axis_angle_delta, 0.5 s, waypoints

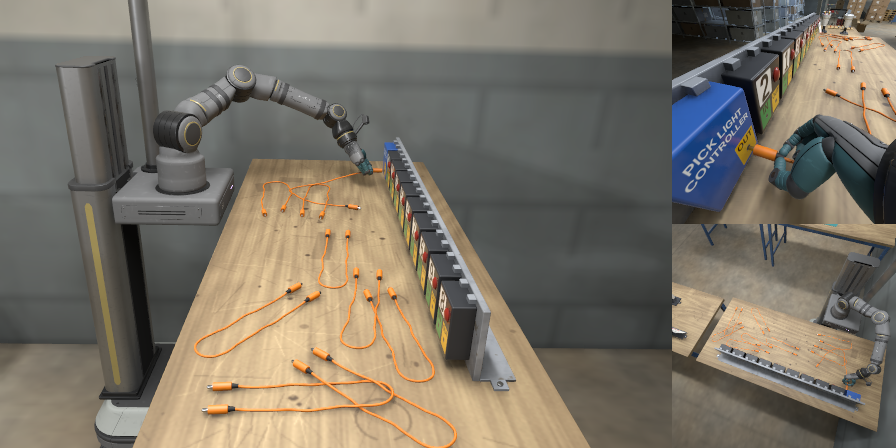R 612 175 897, 63 14 -77, -6 -97 -23, 0, tips 14 30 90, 16 45 92, 6 36 57. Base. Camera 447 -1447 1422, 3 92 -40, 100 -2 3

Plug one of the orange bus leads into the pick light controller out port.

position: 1.5 0.3 0.1; rotation: 0.19 -0.72 0.67 1.3; gripper: 0.0; thumb: 0.0 0.3 -0.1; index: 0.0 -0.3 -0.2; middle: 0.0 0.0 0.1
base: 0.0 0.0 0.0
